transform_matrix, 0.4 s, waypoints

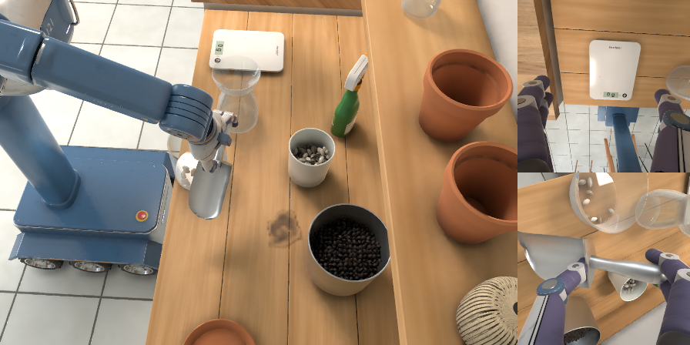R 597 -320 206, 13 35 -93, 22 90 37, 71, tips 0 -26 152, 12 59 146, -12 65 145. L 666 226 260, 2 0 -100, 0 -100 0, 126, tips 0 75 145, 12 -74 147, -12 -74 147. Camera 692 -834 950, -1 53 -85, 100 5 2
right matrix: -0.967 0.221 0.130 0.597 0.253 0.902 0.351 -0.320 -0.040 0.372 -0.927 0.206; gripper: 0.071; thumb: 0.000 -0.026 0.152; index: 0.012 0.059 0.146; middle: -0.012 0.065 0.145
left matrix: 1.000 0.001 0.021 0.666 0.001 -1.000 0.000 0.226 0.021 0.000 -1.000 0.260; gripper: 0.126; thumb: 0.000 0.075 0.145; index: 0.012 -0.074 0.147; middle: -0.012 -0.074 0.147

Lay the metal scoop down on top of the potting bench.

right matrix: -0.985 0.170 0.034 0.614 0.167 0.983 -0.075 -0.396 -0.046 -0.068 -0.997 0.083; gripper: 0.056; thumb: 0.000 -0.004 0.146; index: 0.011 0.047 0.148; middle: -0.012 0.048 0.149
left matrix: 1.000 0.001 0.018 0.665 0.001 -1.000 0.001 0.225 0.018 -0.001 -1.000 0.259
